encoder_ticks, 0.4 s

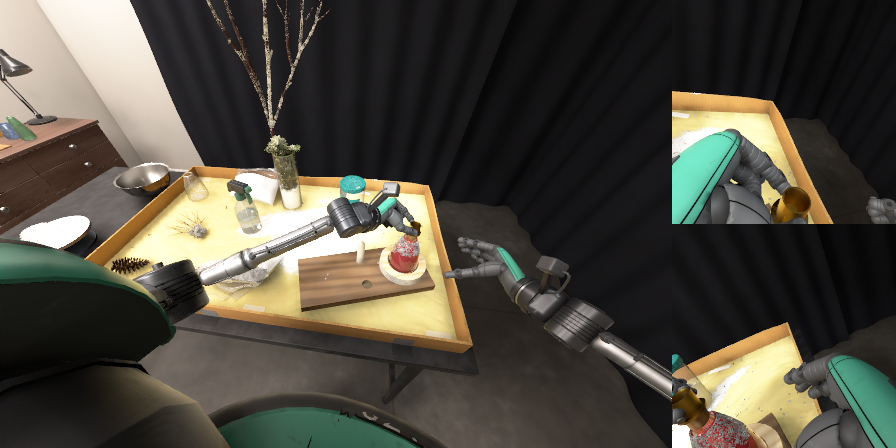R joints 26 64 -55 112 11 -13 119, 489 -133 157, 25 83 -49, 96 -27 3, 96, tips 15 -13 123, 21 105 124, 4 106 125, -13 107 122, -28 105 102. L joints 31 32 -47 106 26 -43 85, 525 -15 189, 17 -78 -61, -98 -19 -2, 11, tips 17 -28 124, 16 -62 126, 6 -45 62, -10 -43 55, -22 -42 51. Torso joints 433. Base. Head 20 44. Camera 79 28 591, 67 25 -70, 34 -94 0
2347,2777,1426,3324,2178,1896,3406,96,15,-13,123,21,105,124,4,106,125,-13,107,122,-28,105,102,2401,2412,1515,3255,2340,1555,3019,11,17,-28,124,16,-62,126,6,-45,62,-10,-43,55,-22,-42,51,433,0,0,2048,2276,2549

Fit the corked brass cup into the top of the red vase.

2347,2777,1426,3324,2178,1896,3406,96,16,-12,124,21,106,124,4,106,125,-13,107,122,-28,105,102,2397,2418,1513,3251,2343,1571,3010,0,21,-62,109,21,-30,110,6,-45,62,-10,-43,55,-22,-42,51,433,0,0,2048,2275,2549
